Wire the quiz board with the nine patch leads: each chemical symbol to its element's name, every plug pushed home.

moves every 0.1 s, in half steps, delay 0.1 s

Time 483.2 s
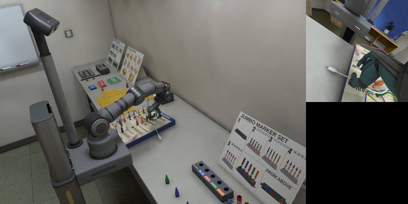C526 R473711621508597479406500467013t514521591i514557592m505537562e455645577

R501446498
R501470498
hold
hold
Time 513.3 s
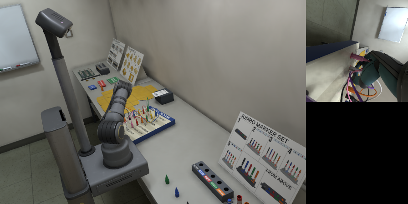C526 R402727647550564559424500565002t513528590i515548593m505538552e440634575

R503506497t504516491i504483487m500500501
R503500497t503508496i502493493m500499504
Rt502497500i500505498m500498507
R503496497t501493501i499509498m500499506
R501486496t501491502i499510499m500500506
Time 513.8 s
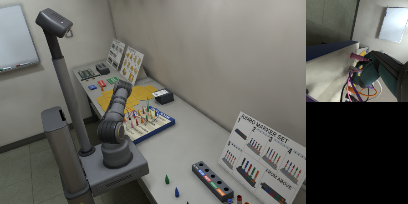C526 R402727647550564558424500565002t514529590i515549592m505537556e440634574

R501470496t501492501i499507500
R499450493i500502500m500500503
R495434491t500497500
R492420488497500503500t500501500
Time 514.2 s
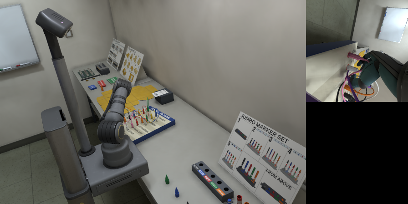C526 R402724646550564558424500565015t515520591i514558591m505537562e440631573

R489412485493500508500e500430457
R490414483487500510500t500503500e500430451
R490420483486500514500
R491430486487500512500
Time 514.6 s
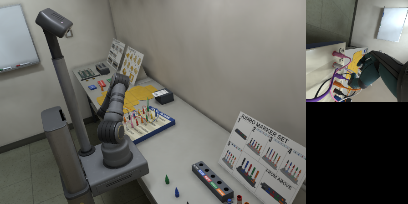C526 R401713645548567557424500565014t515520591i515558591m505536562e440620567

R490444487489500511500
R493462491
hold
hold
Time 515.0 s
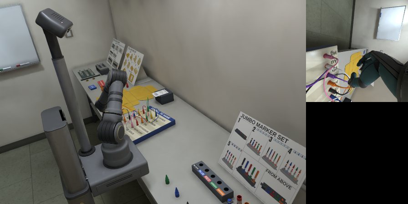C526 R399702642544573552424500565013t515522591i515558591m505536563e439612560

hold
hold
R498502484497502501500t499496499i499503500
R494504467497504503500t498490500i498509500
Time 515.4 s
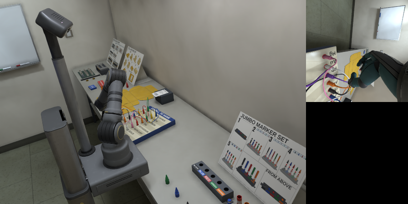C526 R398701642543574551424500565013t515522591i515558591m505536563e439611559

R486510445494508504500t498487502i498514503
R481514428491510507500t499484509i499517510
R477524407487516512500t500485512i500515512
R477532392485520516500i500509509e496488490
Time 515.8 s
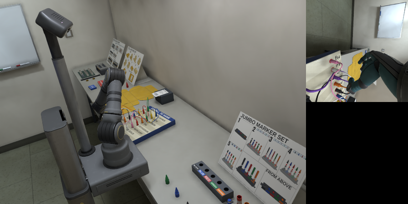C526 R396703633543577547426500568036t513507596i512575598m505536563e438610558

R479548380482524519500
R486564380480526522500t500499501
R501584401481524520500t499499500
R518596429484522519500
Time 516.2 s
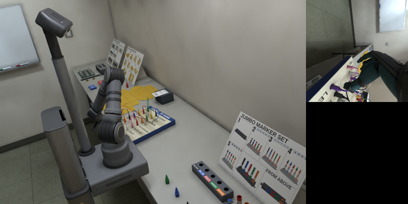C526 R392711615540585534436500577047t513499603i512581604m505536563e437609557

R531598461488518514500t500499500
R538592485491512512500e533570552
R537578504e533564541
R535562514e529556531
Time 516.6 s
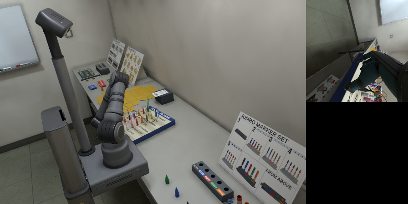C526 R396726609536590525443500582048t513498603i512580604m505536563e440617565

R531544519
R526530521
R519516516
R514508514
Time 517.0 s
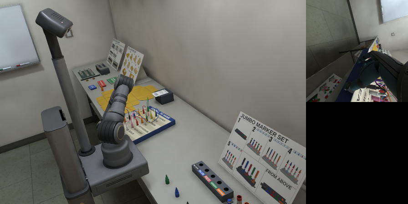C526 R401734611535591524444500583048t513498603i512580604m505536563e444625569

R509502514500502500500
R504500521500506500500
R501498529500508500500
R502500538500510500500
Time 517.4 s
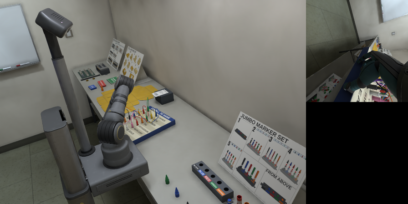C526 R401734614535591523444500583047t513498603i514578605m505536563e445626569

R505500547500512500500i497505499
R506500554501516498500i498509499
R510500560503518499500i497514498
R513500564503518499500t498500501i495519498
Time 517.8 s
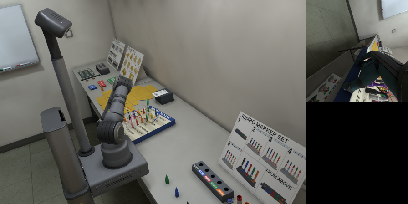C526 R400734618536591521448501585041t514498603i518566605m505536563e443626570

R515500564503518499500i493523497
R519498561503516497500t497501501i491524496
R520500553503516497500t496503500i488517495e494516510
R523500550i486519494
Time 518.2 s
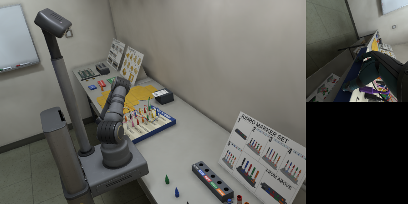C526 R398734624536591518452501588048t515495604i521575606m505536563e440628572

R527500545t495505500i484522493
Rt495505500i483525492
R532500539i481528491
Rt494505500i479530490
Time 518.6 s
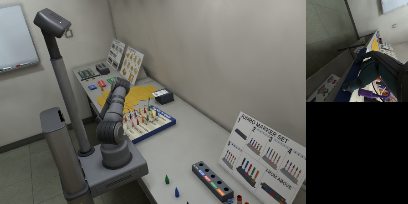C526 R397734626535592517453501588044t515496604i521569606m505536563e440629572

Rt494505500i478532489
R533500537507514494500t494506500i476533487
Rt493506500i474534485
Rt493505499i472536482
Rt493505499i471537481
Rt492505499i470537480
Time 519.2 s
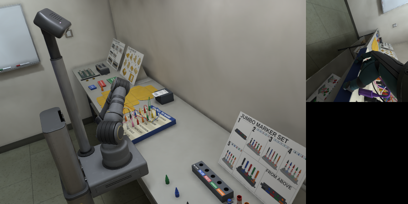C526 R398734626535592517454502589043t514498604i521571606m505536563e440629572

R532500545t493504499i470536480
R530500549
R529500551t493505500i468522483
R529498551t492506500i466513486
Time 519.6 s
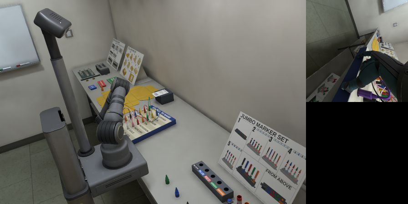C526 R398734627537592516454503589058t519496603i527595600m505536563e439629573

R528498548t491507501i464506491
R528498548i464503493
R527500545t489510501i463501495
Ri463500495
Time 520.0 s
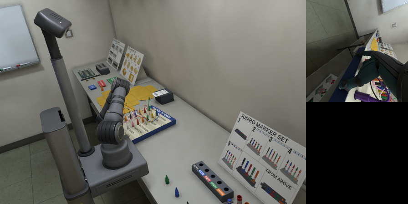C526 R398734630536592518453501588059t525493603i532593601m505536563e439630573

Rt487512501i462499496
Rt488513501i463496497
Ri463496497
Ri464495497
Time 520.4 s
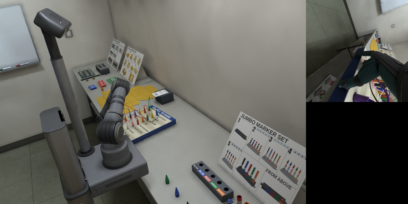C526 R398734631535592518453500588054t526496603i532589602m505536563e439630573

R529506529t488510500i464494498
R524504525i465492499
R517504517i465491500
R507502509i466489500
R500502500i467488500
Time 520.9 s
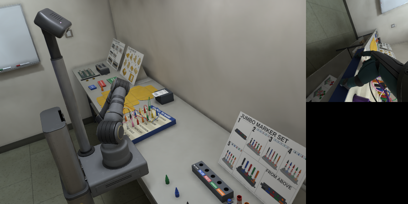C526 R397733631535592519453500588050t525499603i532587603m505536563e439630573

R496502494i470488499
R496500490t493502500i473487499
R497496490t495498500i477486498
R501494492504508495500t498494500i481484498
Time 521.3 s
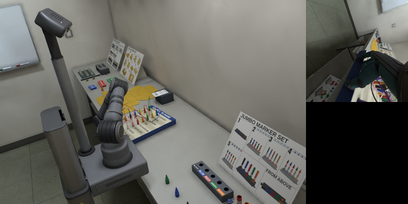C526 R394734629537591518455501589044t514505603i518586604m505536563e436630574

R506494491510508487500t499494500i485484498
R507496492517506474500i489485498
R506500490523504460500t500497500i491487499e444522512
R503502486530500447500
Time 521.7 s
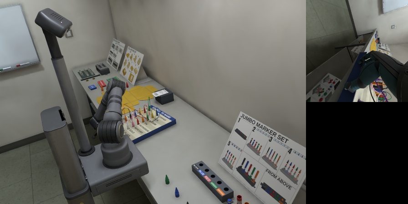C526 R392734628544587522455500589046t512499603i510579603m505536563e433630574

R500504485533496438500i492490499
R497506481535494434500i492493499
R494506483533494438500i491498499
R494504483530494445500i497506500
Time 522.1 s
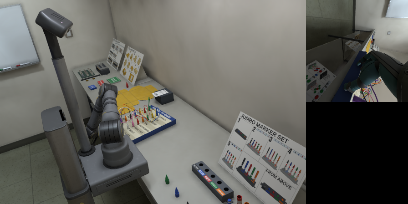C526 R393734626568563536453500588044t512498603i510571604m505536563e421636576

R501502486523496460500i501508500
R508500490517496474500i502507499
R514500503
R517500517505498493500i502502500
